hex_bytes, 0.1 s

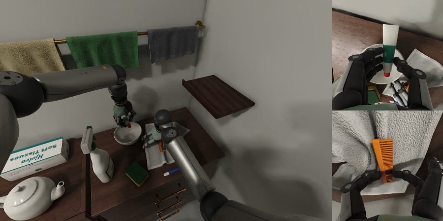R -35 635 448, -10 97 20, -97 -6 -22, 21, tips 0 -22 129, 23 90 138, 0 17 131, -23 90 138. L -220 547 518, -6 99 12, 84 -1 54, 21, tips 0 21 145, 23 -18 146, 0 -18 146, -23 -16 147. Base. Head -8 42. Camera 657, 0 67 74, 100 0 0

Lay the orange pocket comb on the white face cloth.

809802822800800800F30800800800800800800800800800800800800800800800800800800F29800800800800800800800800800800800800800800800800800
